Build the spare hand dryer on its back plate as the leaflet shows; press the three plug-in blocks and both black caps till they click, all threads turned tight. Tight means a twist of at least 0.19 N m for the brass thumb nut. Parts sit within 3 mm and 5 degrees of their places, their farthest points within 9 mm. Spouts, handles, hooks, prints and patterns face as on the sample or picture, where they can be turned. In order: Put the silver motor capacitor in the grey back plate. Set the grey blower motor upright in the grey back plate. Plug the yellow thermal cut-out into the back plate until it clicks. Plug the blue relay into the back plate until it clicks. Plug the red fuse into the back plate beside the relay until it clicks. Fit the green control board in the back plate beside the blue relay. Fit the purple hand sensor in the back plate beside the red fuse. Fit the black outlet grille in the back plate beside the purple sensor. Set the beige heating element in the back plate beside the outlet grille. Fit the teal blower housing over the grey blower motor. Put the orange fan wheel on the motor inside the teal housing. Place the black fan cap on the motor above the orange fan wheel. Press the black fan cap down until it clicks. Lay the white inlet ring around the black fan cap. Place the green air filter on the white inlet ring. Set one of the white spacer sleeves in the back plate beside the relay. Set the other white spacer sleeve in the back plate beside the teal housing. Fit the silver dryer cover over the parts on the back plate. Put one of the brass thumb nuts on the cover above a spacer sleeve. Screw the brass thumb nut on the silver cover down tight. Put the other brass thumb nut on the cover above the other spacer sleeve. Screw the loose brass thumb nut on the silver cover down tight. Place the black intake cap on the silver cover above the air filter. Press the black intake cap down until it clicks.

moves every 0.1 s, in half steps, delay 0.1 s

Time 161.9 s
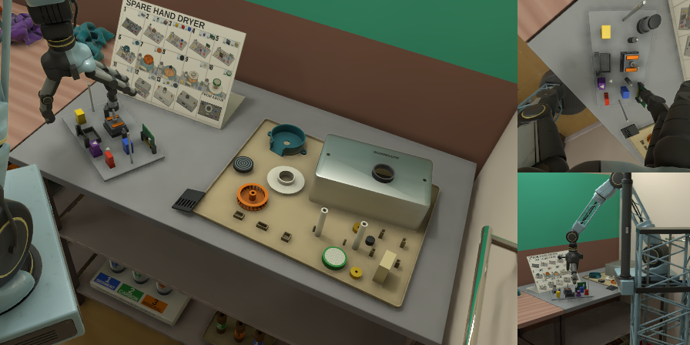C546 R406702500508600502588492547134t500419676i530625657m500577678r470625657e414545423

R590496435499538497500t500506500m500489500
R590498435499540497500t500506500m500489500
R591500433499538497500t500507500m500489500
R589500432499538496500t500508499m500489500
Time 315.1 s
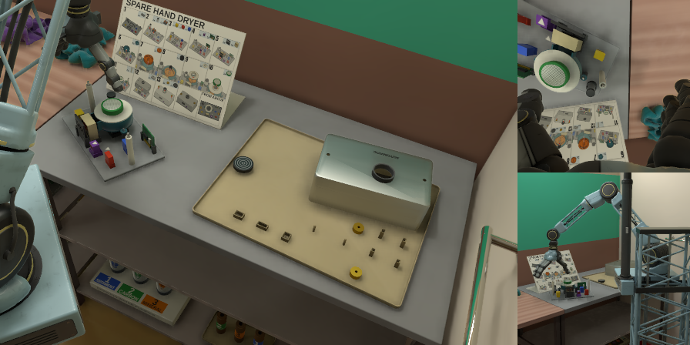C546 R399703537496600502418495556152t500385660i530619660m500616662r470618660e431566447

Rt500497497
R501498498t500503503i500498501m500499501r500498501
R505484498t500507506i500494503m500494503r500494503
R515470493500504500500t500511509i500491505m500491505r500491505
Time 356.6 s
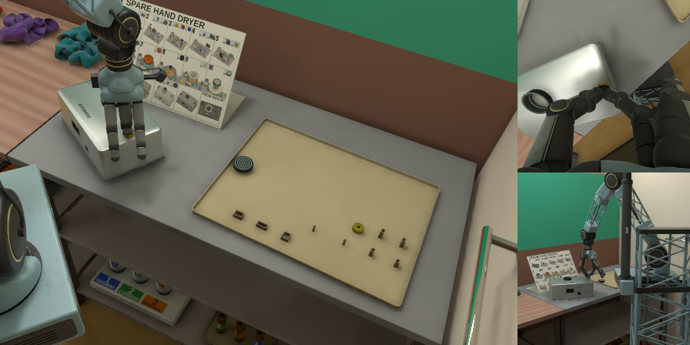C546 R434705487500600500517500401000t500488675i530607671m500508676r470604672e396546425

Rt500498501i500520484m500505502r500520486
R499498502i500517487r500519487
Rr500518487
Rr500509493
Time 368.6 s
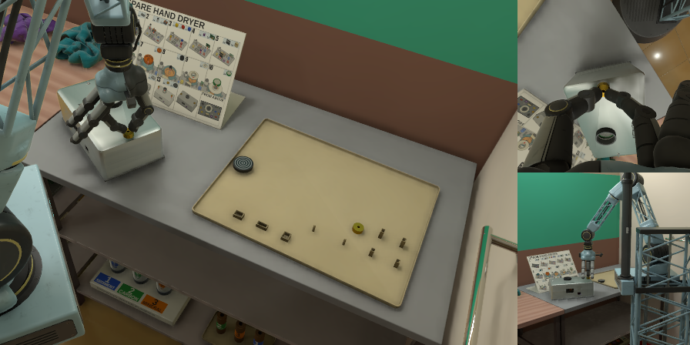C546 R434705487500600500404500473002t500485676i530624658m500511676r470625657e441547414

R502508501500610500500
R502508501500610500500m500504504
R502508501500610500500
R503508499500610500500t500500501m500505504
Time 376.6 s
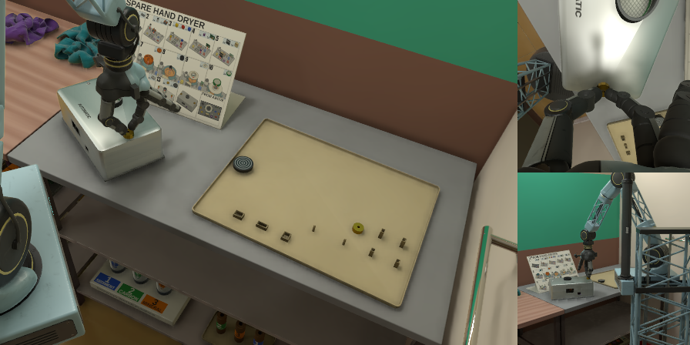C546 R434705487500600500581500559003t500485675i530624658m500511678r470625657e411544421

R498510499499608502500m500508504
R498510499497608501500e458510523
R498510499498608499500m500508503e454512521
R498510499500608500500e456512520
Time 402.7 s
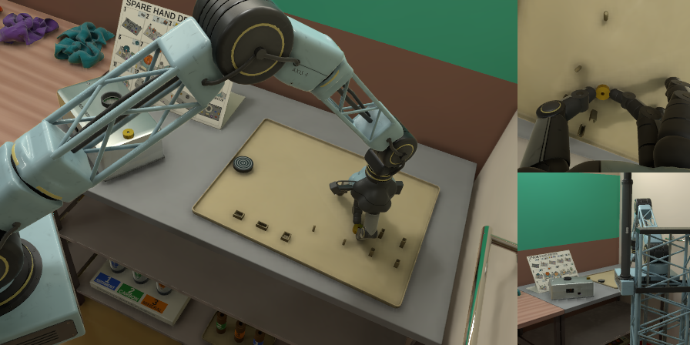C546 R579734441500600499496501600023t500474676i530607670m500520677r470607670e498589409

R500452500i500492504r500493504
R498434499
R492418504499498502500
R486400508499496502500i500497501e460446492
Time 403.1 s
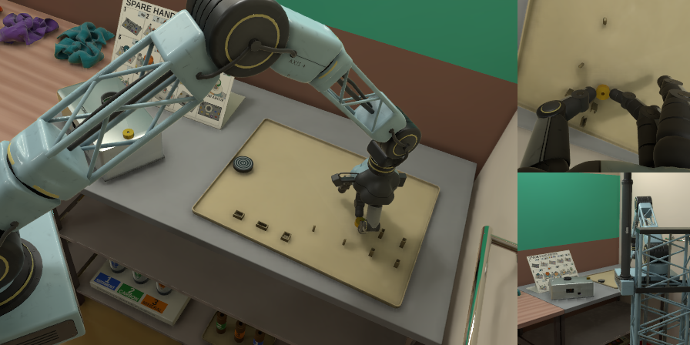C546 R579726441500600500496500600022t500475676i530598675m500520677r470599675e495584408

R473392516500490500500e450438492
R455396524500486500500e441434493
R436412534499480502500e440438495
R420430543499476502500e439442497
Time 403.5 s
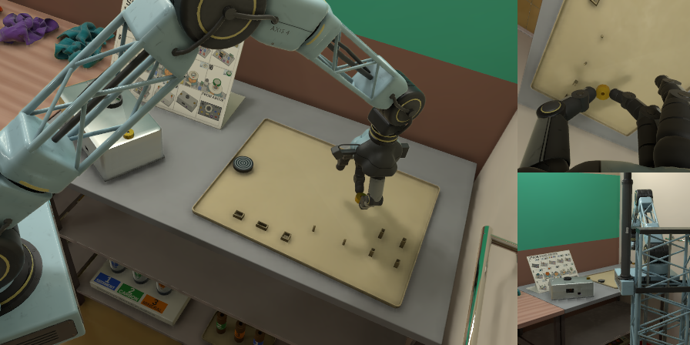C546 R574706444500600500489500599022t500475676i530595676m500520677r470599675e486572406

R407454551499472502500e440448501
R399474555500468500500e443456505
R396488558500466500500e447464506
R396496556499468502500e452470508
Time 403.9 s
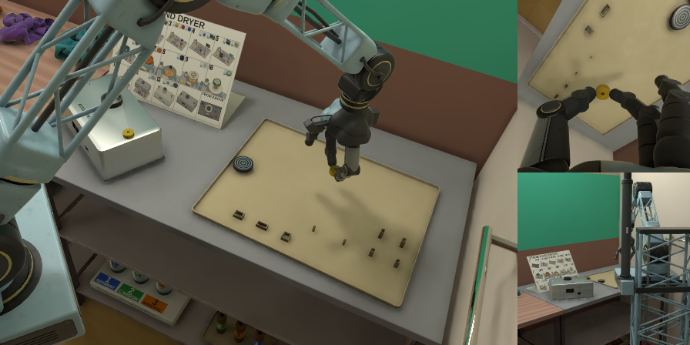C546 R556695454500600500470500596022t500475676i530595676m500520677r470599675e473560406

R396498558499468502500e456474509
R396500558501468503500e457476508
R394500557501466503500
R395498555500466500500
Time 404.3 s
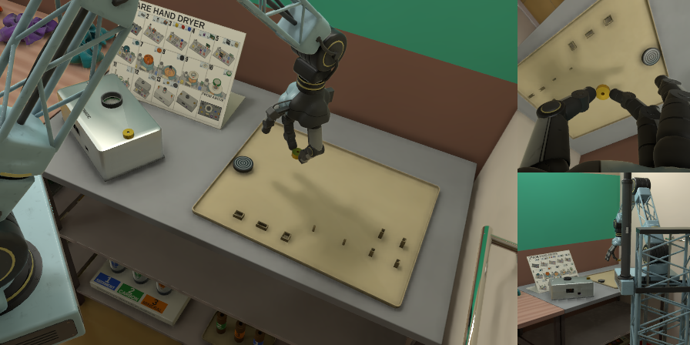C546 R534694465500600500449500586022t500475676i530595676m500520677r470599675e463555407

R394498557500468500500
R393500559500468500500
R396500558499468502500
R396500556499468502500
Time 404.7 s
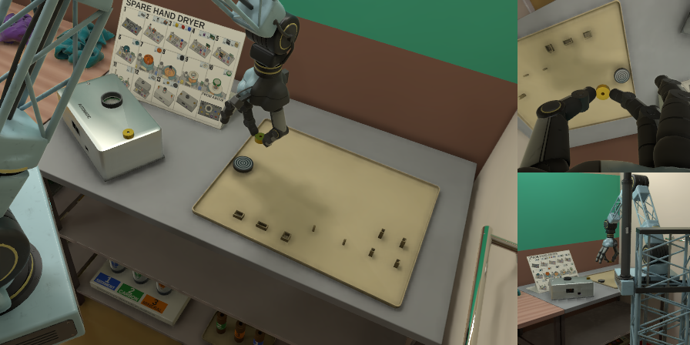C546 R513694477501600500430500572022t500475676i530595676m500520677r470599675e454551409

R396498556502466501500
R394500557502466501500
R396498558500468500500
R394500557499468502500
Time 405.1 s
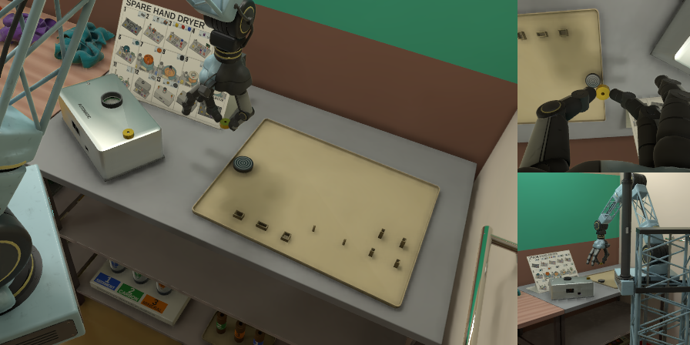C546 R491694488500600500415500553022t500475676i530595676m500520677r470599675e448549412

R394498557499468502500
R396498556502466501500
R396498558502466501500
R394500557500468500500e471504532
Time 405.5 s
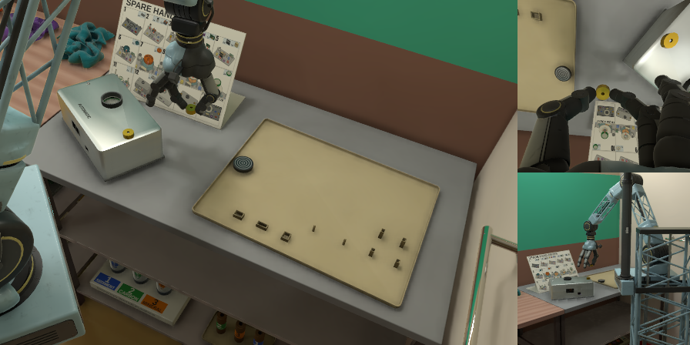C546 R469694500500600500405500532022t500475676i530595676m500520677r470599675e442549417

R396500558500468500500e470508536
R394500557502468501500e472510535
R395500555501466503500e477512534
R396498556501466503500
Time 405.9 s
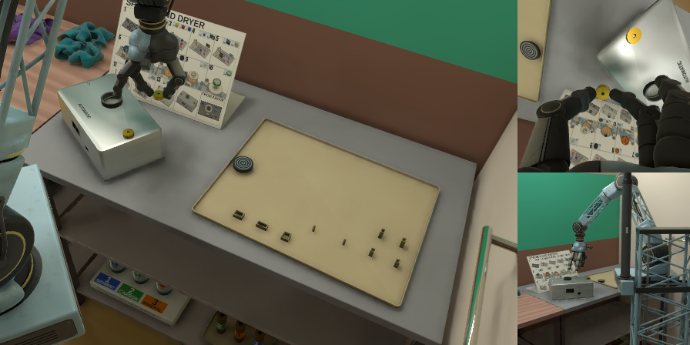C546 R448694511501600500400501509022t500475676i530595676m500520677r470599675e436550423

R394498557500468500500
R394500557500468500500
R395502555502468501500
R399504555502468501500
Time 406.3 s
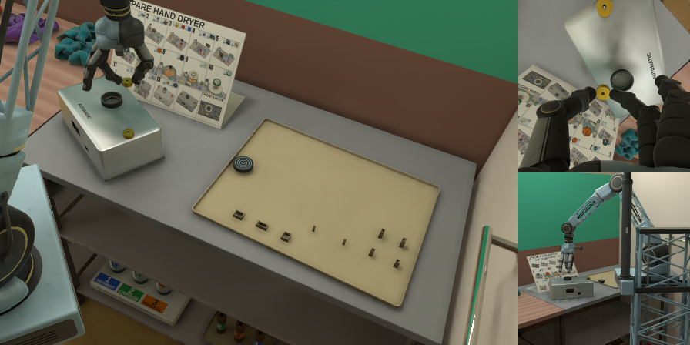C546 R426694523500600500401500486022t500475676i530595676m500520677r470599675e431554432

R402510553502468501500
R404520552500470500500
R423532542500476500500
R447542528502484501500
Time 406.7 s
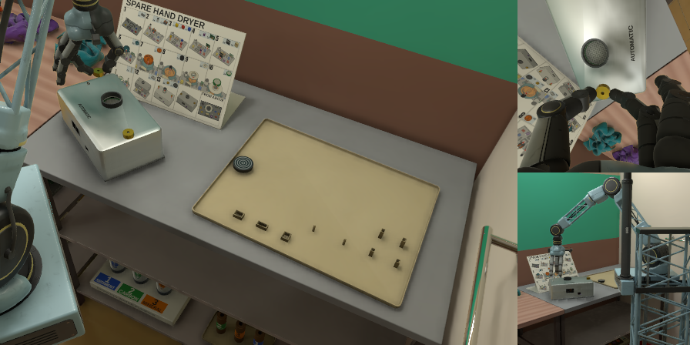C546 R406696534500600500407500464021t500475676i530595676m500520677r470599675e426560442

R474536514502492501500
R492518504
R500504500
hold
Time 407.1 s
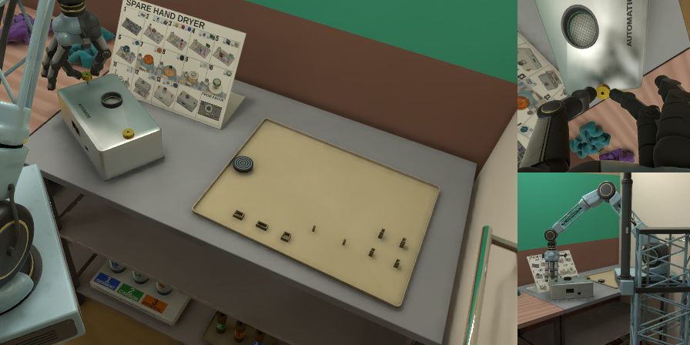C546 R398703538500600500410500457021t500475676i530595676m500520677r470599675e424565448

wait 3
R501498498
hold
hold
R500504500502500494500
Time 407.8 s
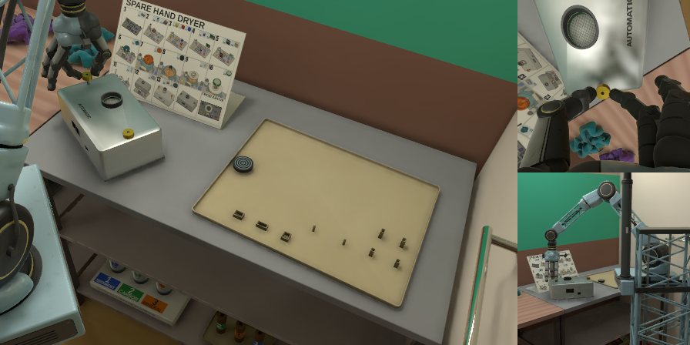C546 R398703537500600501410500457021t500475676i530595676m500520677r470599675e424564448

R498510499507500488500
R494512498509500486500
R496510499507498488500
R501512498
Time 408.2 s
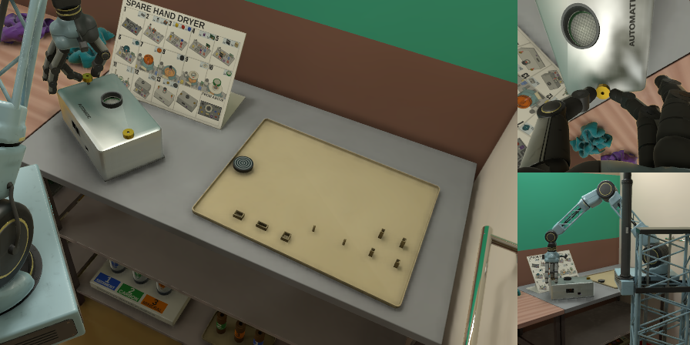C546 R398705538506600504410507457021t500475676i530595676m500520677r470599675e420563448

R500514500501500498500
R501510498
Rm500490497r500499500
hold
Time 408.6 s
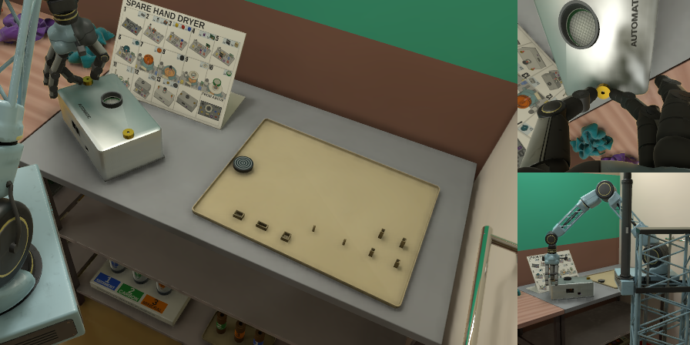C546 R398707537509599506410511457020t500477675i530595676m500520677r470599675e417564449

R500504500500500500500r500498500
R500502500500502500500r500497501
R500500500502508501500
R500500500502520501500
R500500500505552504500
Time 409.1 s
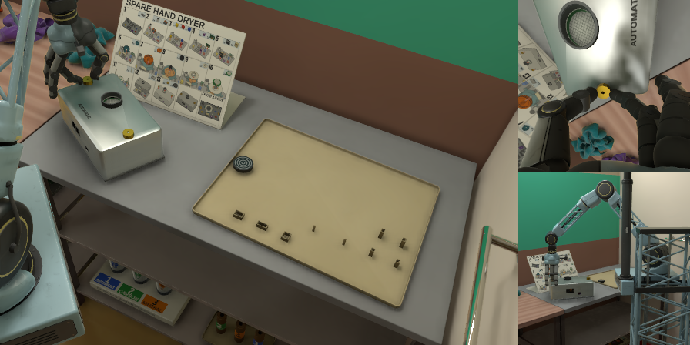C546 R398707537509599506410511459020t500477675i530595676m500520677r470595676e417563448

R500500500507582505500
R501500498511600506500e452492497
R501500498511604506500
R501500498510604508500
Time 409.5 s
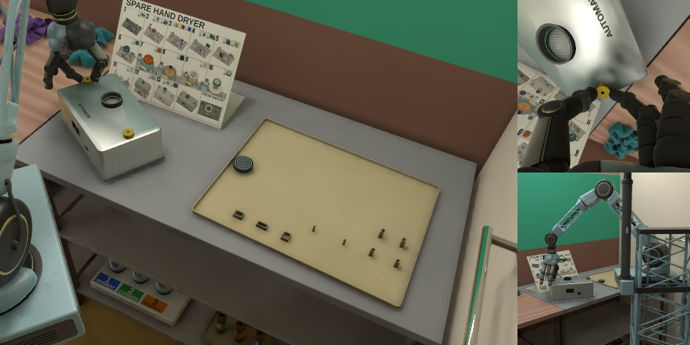C546 R398707538510599506401509508020t500477675i530595676m500520678r470595676e410562448

R501500498510604508500
R499500497510604508500
R497500497511602506500e448498498
R496500499511602506500
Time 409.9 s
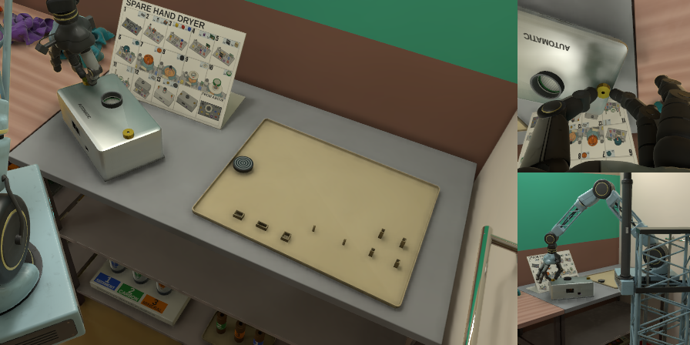C546 R398707538510599506432502573020t500477675i530595676m500520678r470595676e402561447

R496500499510602508500
R496502499510604508500t500503500i500501500m500491497r500501500
R496502499511604506500t500502500i500506497m500492497r500506497
R496502501511602506500i500508496r500508496
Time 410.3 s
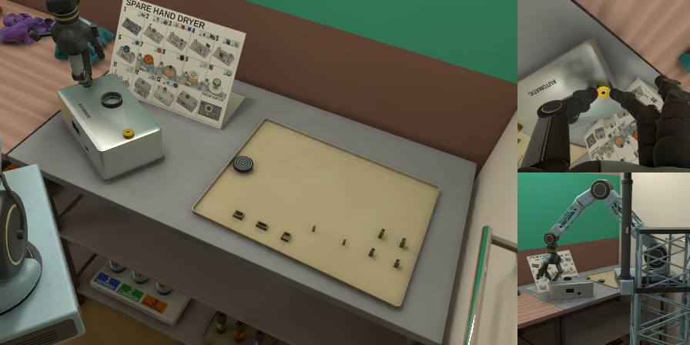C546 R399707537509599506499495600020t500478675i530595676m500521678r470595676e392561447

R496502501511602506500i500509496r500509495
R496502501511604506500i500507496r500507496e445510499
R496502501511606506500r500505497
R496502501511606506500i500502498
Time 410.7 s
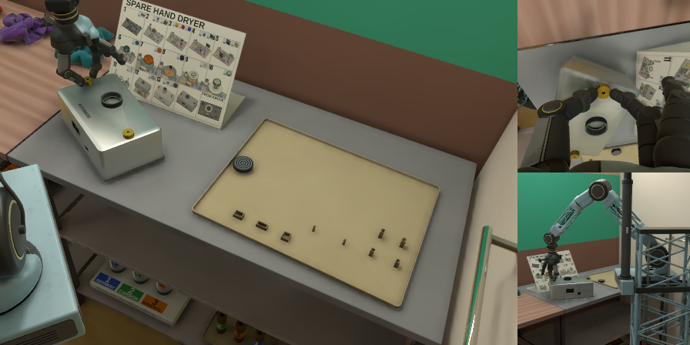C546 R398707537510599505566490574020t500478675i530605671m500520678r470604671e382562446

R497502501512608507500t500501500i500502499r500502499
R497502501511592506500
R497502501505554504500
hold
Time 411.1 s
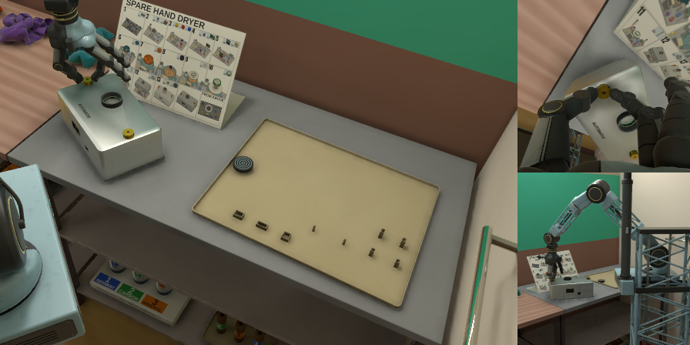C546 R398707537509599506599490510020t500478675i530608670m500521678r470607670e373564446

hold
R496502501m500493497
Rm500497499
Rt500499500m500499500
R497502501m500501500
Rt500498500
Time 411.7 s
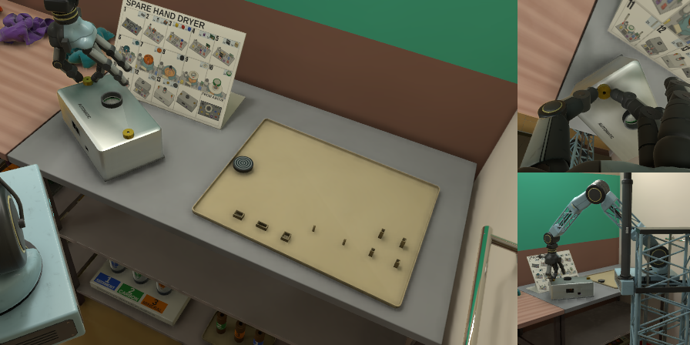C546 R398707537509599506600491501021t500478675i530608670m500522679r470608670e372565446

Rt500498500
Rt500496500m500501499
Rt500497500m500502500
Rt500499500m500502500
R500494500
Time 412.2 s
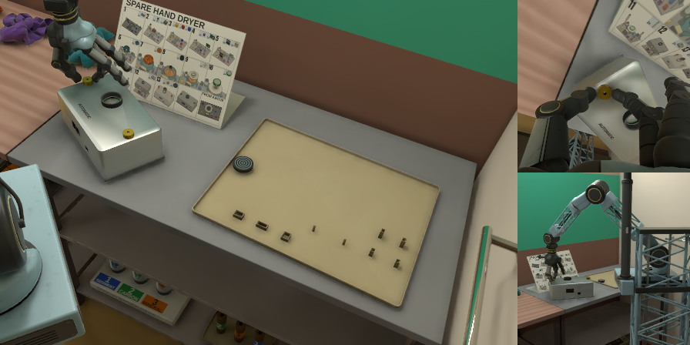C546 R398707537509599506600491502027t500475675i530608670m500525678r470608670e372565446

R500486500
R501480498t500499500i500503498m500501500r500503498
R501482498t500498501i500510493r500510493
R501488498i500513491r500513491
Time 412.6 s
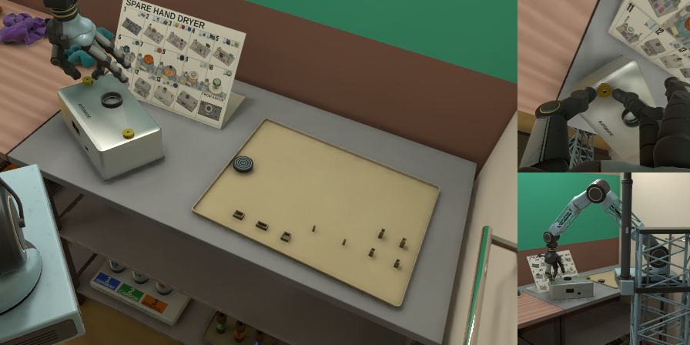C546 R398704537509599506600491502028t500475675i530609669m500526678r470609669e372564445

Ri500512491r500512491
Ri500508494r500508494
R500500500t500499500i500504496r500505496
R500500500500498500500t500500501i500503497m500499500r500503497
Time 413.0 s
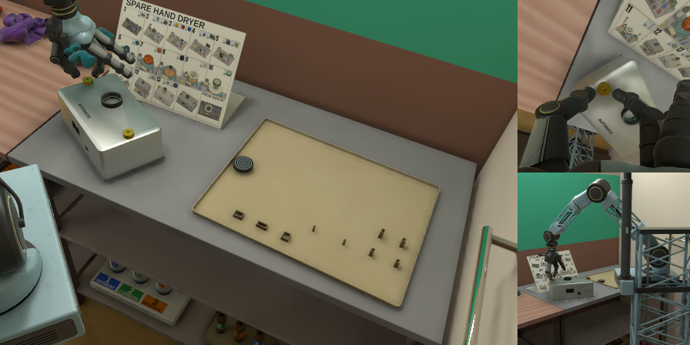C546 R398703537509599506600491502030t500473676i530623659m500526678r470623659e372563444

R500500500497466497500t500504500m500495500
R501500498493426495500e526492499
R503498499491400495500t500505500m500495500
R503498499489394494500t500505500m500495500
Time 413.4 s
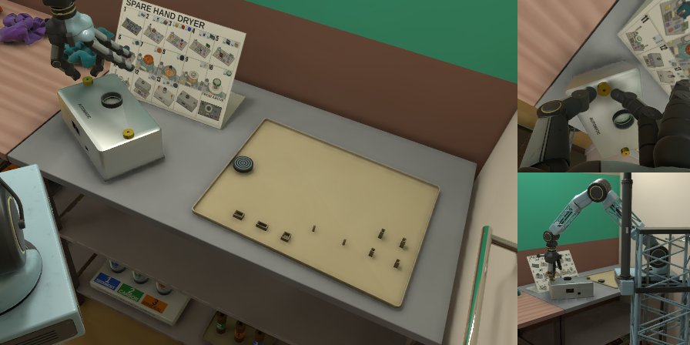C546 R398703537509599506593489535023t500476676i530621660m500522678r470620661e375563444

R500498500489394494500t500505500m500495500
R500500500489394494500t500505500m500495500
R500500500491394495500t500505500m500495500
R502498501491394495500t500505500m500495500
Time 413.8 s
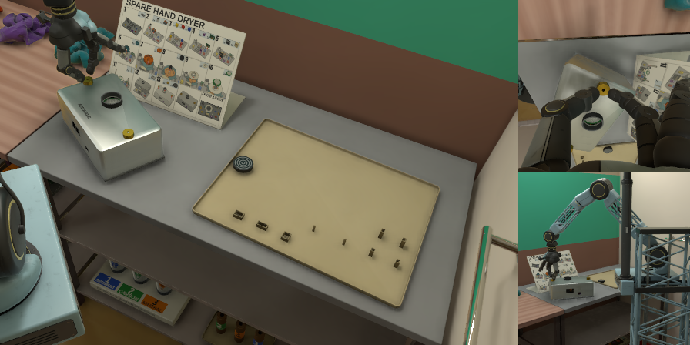C546 R398703537510599505542491590012t500481676i530621660m500517678r470620661e385561445

R501498498489396494500t500505498i500503497m500492497r500504497
R501500498489396494500t500501500i500504496m500499500r500505496
R500500500489396494500t500502499i500504497m500496498e537500503
R502500501491398495500t500498501m500503501
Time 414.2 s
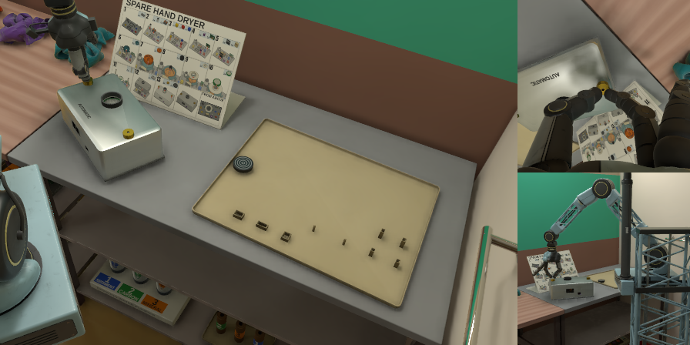C546 R398703537509599506469498595003t500485675i530620661m500511677r470623658e395560445

R500500500491400495500t500501500m500498500
R501500498489400494500t500506498i500499501m500491497r500498501
R501500498489400494500t500511495i500493506m500483492r500494505
R500500500489400494500t500499501i500501499m500503501r500503497
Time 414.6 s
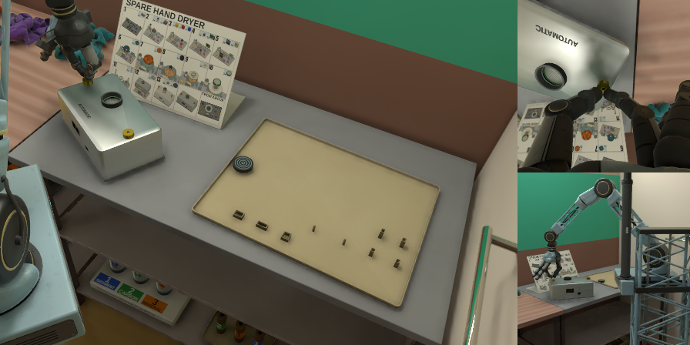C546 R398703537510599506414505550000t500487675i530623658m500507676r470621661e403560445

R502500501491400495500r500505496
R502498501491400495500r500509492
R501500498491400495500r500505496
R500500500489400494500
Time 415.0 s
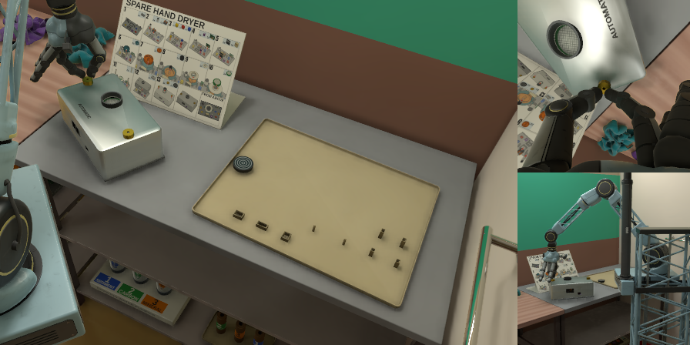C546 R398703538509599506402510481003t500486676i530624657m500511677r470624658e412561446

R501500498489400494500e537510505
R500500500491400495500
R500502500492414499500r500502498
R506512500490456511500r500502498
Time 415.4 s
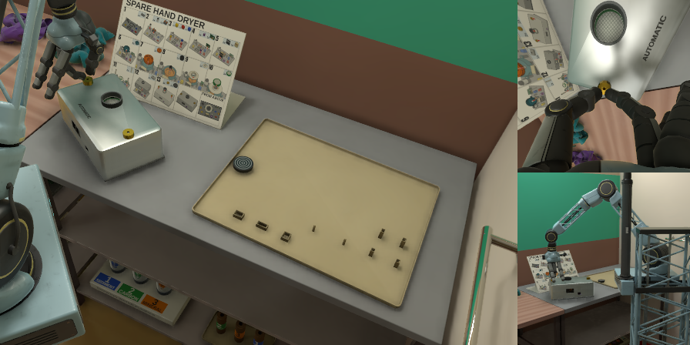C546 R398703537509599506439510421003t500485676i530625657m500512678r470623659e420563447

R508518501489506519500
R506514502493556514500
R502510501498588506500r500503497
R498508499499602502500m500502502
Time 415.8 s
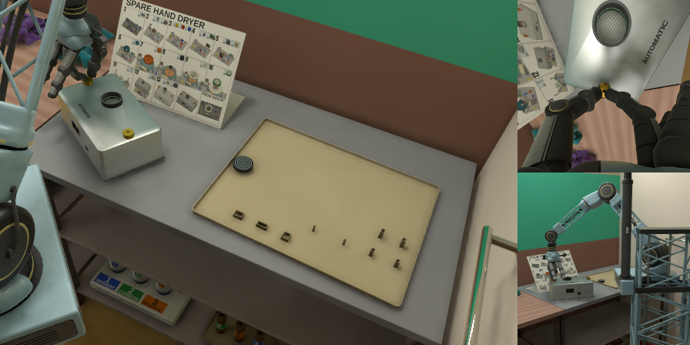C546 R399705538500600500430500429003t500485676i530625657m500511677r470623659e428567449

R500508500500604500500
R502506501500604500500
R500508500501604498500m500504503e445490499
R500508500500604500500e444492501
